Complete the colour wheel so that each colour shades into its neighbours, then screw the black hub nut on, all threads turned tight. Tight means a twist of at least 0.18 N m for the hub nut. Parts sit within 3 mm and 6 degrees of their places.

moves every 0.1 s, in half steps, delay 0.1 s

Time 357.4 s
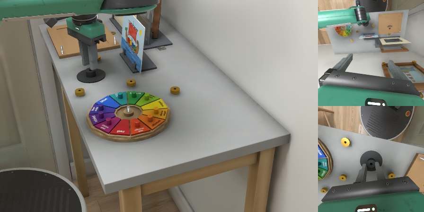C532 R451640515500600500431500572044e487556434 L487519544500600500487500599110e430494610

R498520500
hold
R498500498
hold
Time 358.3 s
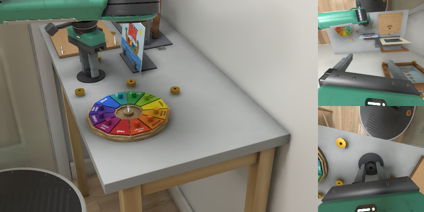C532 R451642515500600500431500572028e487557435 L487519544500600500487500599110e430494610

R498496498500500500490
R498480498500500500490
R500462498
R505452489
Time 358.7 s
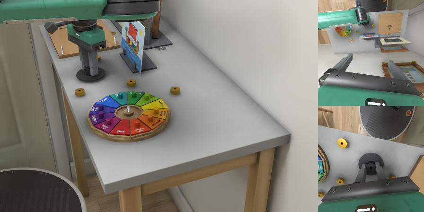C532 R451638515500600501431500572028e487555434 L487519544500600500487500599110e430494610

R511454475500496500500
R525470451500494500500
R535488432500492500500e481486411
R546498415500490500500e471490394
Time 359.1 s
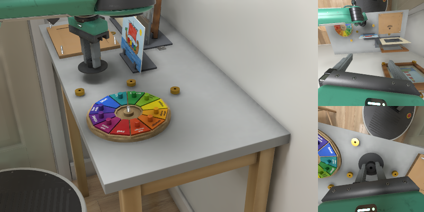C532 R456632506500600501428499570028e484551421 L487519544500600500487500599110e430494610

R551498408500488500500
R551498406498488500500
R551498406498488498500
R553498406500488498500e443500397
